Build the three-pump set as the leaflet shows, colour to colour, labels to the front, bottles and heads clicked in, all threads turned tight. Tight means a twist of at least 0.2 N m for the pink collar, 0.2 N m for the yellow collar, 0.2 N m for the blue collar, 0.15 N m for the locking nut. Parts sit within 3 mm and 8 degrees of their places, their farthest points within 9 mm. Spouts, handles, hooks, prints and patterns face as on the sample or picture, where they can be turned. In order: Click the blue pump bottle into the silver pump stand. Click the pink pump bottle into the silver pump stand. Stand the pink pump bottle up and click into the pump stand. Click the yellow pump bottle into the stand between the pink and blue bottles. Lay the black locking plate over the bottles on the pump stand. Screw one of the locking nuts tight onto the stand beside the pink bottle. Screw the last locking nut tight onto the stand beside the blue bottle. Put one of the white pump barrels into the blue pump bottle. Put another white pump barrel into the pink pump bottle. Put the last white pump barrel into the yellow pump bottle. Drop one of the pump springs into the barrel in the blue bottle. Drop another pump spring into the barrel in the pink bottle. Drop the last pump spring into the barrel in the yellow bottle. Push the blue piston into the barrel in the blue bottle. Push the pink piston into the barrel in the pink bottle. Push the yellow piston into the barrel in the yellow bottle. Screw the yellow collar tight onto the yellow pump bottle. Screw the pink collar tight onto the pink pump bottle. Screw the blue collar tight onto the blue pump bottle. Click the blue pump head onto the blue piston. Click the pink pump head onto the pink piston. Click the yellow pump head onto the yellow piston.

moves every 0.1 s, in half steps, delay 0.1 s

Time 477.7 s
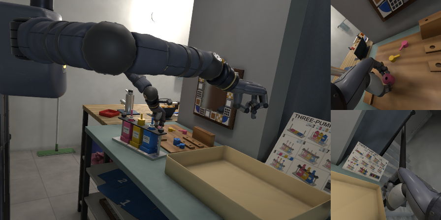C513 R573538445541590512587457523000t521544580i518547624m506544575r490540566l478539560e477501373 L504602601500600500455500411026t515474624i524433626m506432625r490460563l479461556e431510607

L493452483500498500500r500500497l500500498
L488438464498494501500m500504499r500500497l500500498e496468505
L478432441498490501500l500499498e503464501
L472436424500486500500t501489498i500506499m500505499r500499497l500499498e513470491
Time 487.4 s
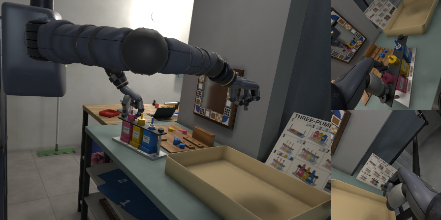C513 R575538473539590518583457536000t521544580i518547624m506544575r490540566l478539560e492501388 L471577552499600499401499490034t515478624i524429625m506430625r490457556l478458551e408498614

L502498499502396499500i500498500r500502507l501502506e593530449
L500500500502396499500r500501504l500501503e591522441
L499500498500398500500i500501500l500500503
L499500498501398502500r500500502l500500502e569512441
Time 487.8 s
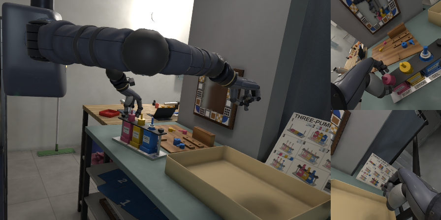C513 R576538473539590518583457536000t521544580i518547624m506544575r490540566l478539560e492501388 L471577552500600499436500423040t515481624i524425625m506426625r490459562l478460556e426504605

L500502500501398502500e566474441
Re501500502 L503498501501400502500r500500502e557444441
L500496500501432502500r500500502l501500501e534452462
L500496500500472500500
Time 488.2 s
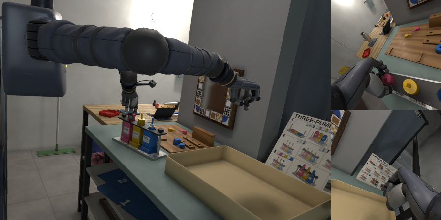C513 R576538473539590518583457536000t521544580i518547624m506544575r490540566l478539560e492501388 L471578552500600500506500400039t515481624i524426625m506426625r490459564l478460558e440501593

L498500501
Lr500501501l500501501
hold
hold
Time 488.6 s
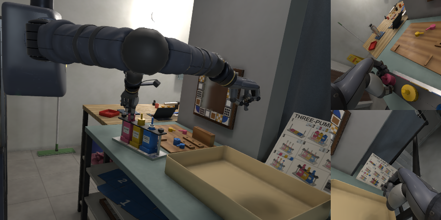C513 R576538473539590518583457536000t521544580i518547624m506544575r490540566l478539560e492501388 L471577552500600500518500402039t515481624i524426625m506426625r490459565l479460559e441499591

hold
hold
L501500502
hold
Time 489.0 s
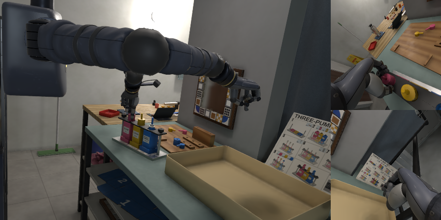C513 R576538473539590518583457536000t521544580i518547624m506544575r490540566l478539560e492501388 L472577552500600500518500402039t515481624i524426625m506426625r490460566l478461560e441499591

hold
hold
L499500498500502500500t500495500i500505500m500504501
L499500498500504500500
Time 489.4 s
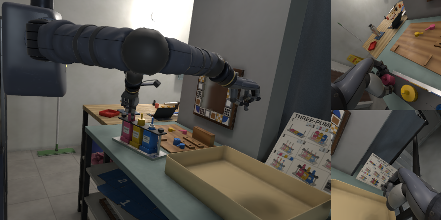C513 R576538473539590518583457536000t521544580i518547624m506544575r490540566l478539560e492501388 L472577552500600500518500402039t515481624i524426625m506427625r490460566l478461560e441499591

L499500498500506500500t500495500i500505500m500505500
L500498500500512500500t500496500i500504500m500505500
L498500501500544500500t500497499i499501499m500502499
L498500501500580500500t500493498i499503499m500503498r500499498l501499498e479468520
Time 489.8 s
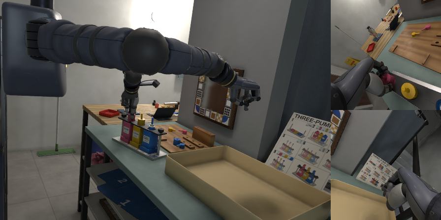C513 R576538473539590518583457536000t521544580i518547624m506544575r490540566l478539560e492501388 L472577552500600500509500400028t516476625i524432625m506432626r490460566l478461560e441498591

L498500501500598500500t500487497i499505499m500505498r500500497
L498498501500602500500t500486497r500500497l501500497e455462539
L498498501500602500500i499506499m500505499r500500497l501500497
L499500503500602500500m500506498r500500497e423492560
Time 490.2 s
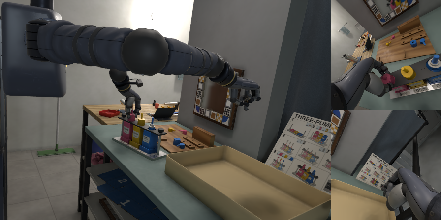C513 R576538473539590518583457536000t521544580i518547624m506544575r490540566l478539560e492501388 L472577552499600500440500420026t517474624i524433625m506433625r490460563l479461557e435491597

L501500502499602498500t499487497r500500497l500500498e399520575
L499500503499600498500r500500497l500500498e390530571
L499500503499600498500
L501500502498600501500t498487496r500499497l500499498
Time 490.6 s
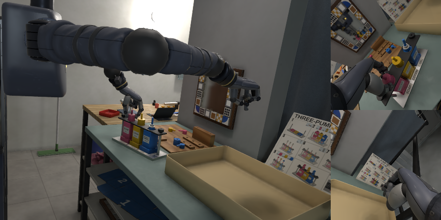C513 R576538473539590518583457536000t521544580i518547624m506544575r490540566l478539560e492501388 L471578552500600500401500483026t517474624i523433625m506433625r490460559l479461554e416493611

L500500500498598501500
L500502500497592499500e501420481
L502498504497562499500t499488497i500507498r499499499l500499499
L504498503499524498500
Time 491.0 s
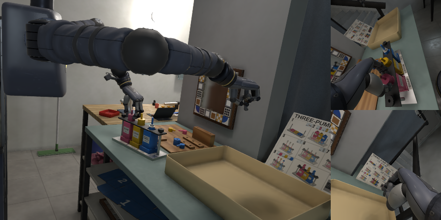C513 R575538473539590518583457536000t521544580i518547624m506544575r490540566l478539560e492501388 L471578552500600500413500550026t515474624i523433625m506433625r490459557l479460552e407483612

hold
L502498504t499486497i499505499r500499499l500499499
hold
Lt499488497i499505499
